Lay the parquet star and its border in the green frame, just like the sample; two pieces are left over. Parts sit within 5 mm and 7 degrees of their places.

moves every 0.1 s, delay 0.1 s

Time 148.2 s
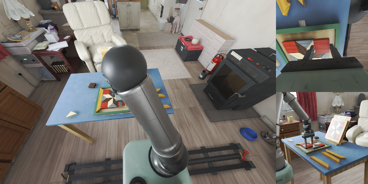C551 R470655353500600501511500401054e496531296

hold
R500502500
R499505500500500499500
R499508500
R500509501
R499509501
R497509501
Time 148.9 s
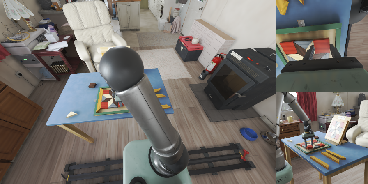C551 R470658353501600500511500401054e494532297

R497507501
R498504501
R499502501
R499501501500500500510
R500501500500500500507
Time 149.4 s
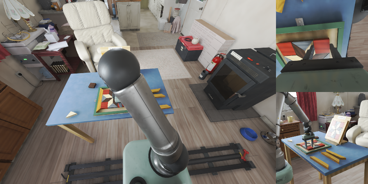C551 R469662354501600500511500401054e492534299

R500500500
hold
hold
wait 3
R500494500
R503487501
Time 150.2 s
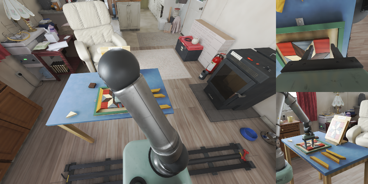C551 R469662354501600500511500401061e492535299

R516483505
R531484511500500500480
R544487516
R551492518
R554496519
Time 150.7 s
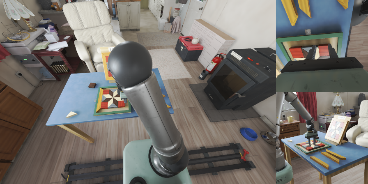C551 R481654359501600501511501401041e500530299

R554499519499500500500
R554501519
R554503520500500500500
R549505518
R541506514
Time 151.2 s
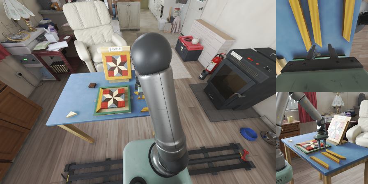C551 R510653370500600500512500401041e512529307

R528507510500500500500
R516507506
R506504503
hold
hold
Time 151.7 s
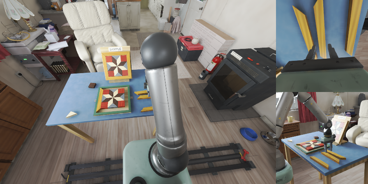C551 R524657375500600500512500401041e516531314

hold
hold
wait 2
R499505499
R499510499
R499514500
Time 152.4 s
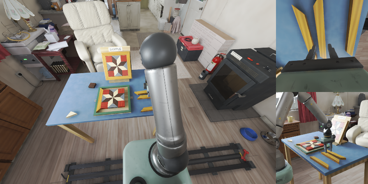C551 R524658374500600500512500401041e516532314

R500515500
R500513500
R500509500
R500505500
R500502500
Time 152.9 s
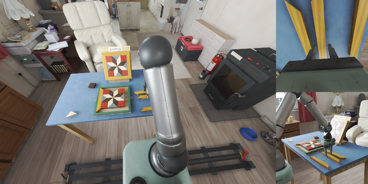C551 R524665374500600500511500401041e515535318

R500501500
R500500500500500500481
R500500500
hold
hold
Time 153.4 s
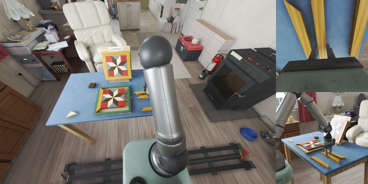C551 R523665374500600500511500401029e515535319

hold
R500500500500500500492
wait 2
R500493500
R498485499
R489477495
R478473490
R463478484
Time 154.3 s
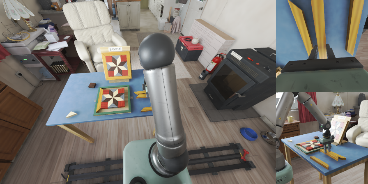C551 R520658373500600500511500401029e515532314

R451487479
R446494476
R446497476
R446499476
R446500476
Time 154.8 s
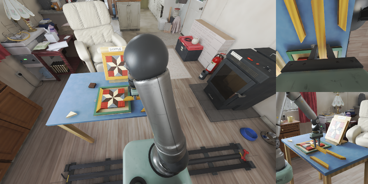C551 R493652360501600500511500401029e507528301

R445500476
R445500476
R445500476
R447501477
R451503479
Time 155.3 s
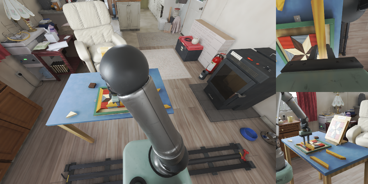C551 R463652347501600500511500401029e496529292

R458504482500499501500
R471506487
R485507493
R494505498
hold
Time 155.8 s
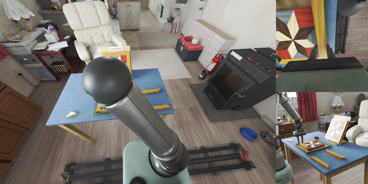C551 R447655339500600500512500401029e487533289

hold
hold
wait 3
R501502500500501500500
R501505501
R500508501
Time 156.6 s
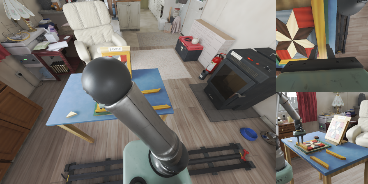C551 R447656339500600500511500401029e487533289

R500508501
R499505502
R498503503
R498502502
R499502501
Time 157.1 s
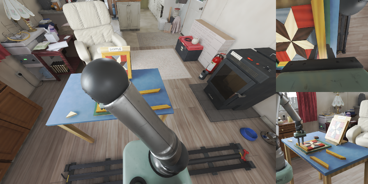C551 R446659340500600500511500401029e485535291

R500504500
R500506500
R500505500
hold
hold
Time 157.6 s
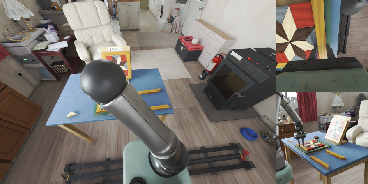C551 R446662340500600500511500401029e484537291

R500500500
hold
hold
R501500500501500500510
R501500500501500500507
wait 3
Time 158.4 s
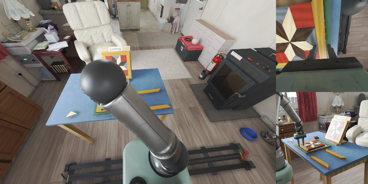C551 R446662340500600501511501401036e484536291

hold
R500493500
R503487500
R516483501
R532484501499500499510
R546487502499499500500
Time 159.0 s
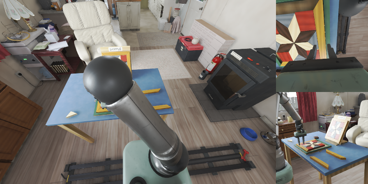C551 R451656341500600501511501401036e488533290

R554492503500499500500
R558496503500499500500
R558498502
R558500503500499499500
R557500502
